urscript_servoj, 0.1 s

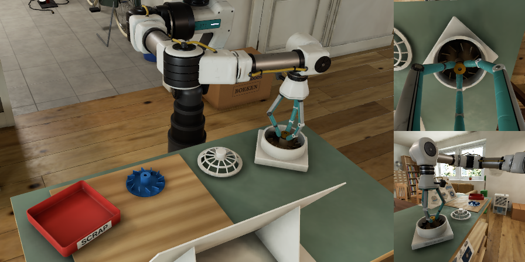R joints 104 8 -91 92 -84 89 -159, 445 137 78, 1 0 -100, 45 89 1, 21, tips 0 -16 199, 16 8 199, -15 9 199. Torso joints 258. Camera 1292 -591 826, -73 36 -58, 40 91 6
servoj([1.8081, 0.1311, -1.5898, 1.6064, -1.4643, 1.5591, -2.7721])
rq_move(224)
set_thumb([0.000, -0.016, 0.199])
set_index([0.016, 0.008, 0.199])
set_middle([-0.015, 0.009, 0.199])
set_torso([0.258])

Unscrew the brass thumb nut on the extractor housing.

servoj([1.8116, 0.1265, -1.5925, 1.6034, -1.4650, 1.5625, -2.7620])
rq_move(245)
set_thumb([0.000, -0.011, 0.198])
set_index([0.010, 0.004, 0.197])
set_middle([-0.009, 0.006, 0.197])
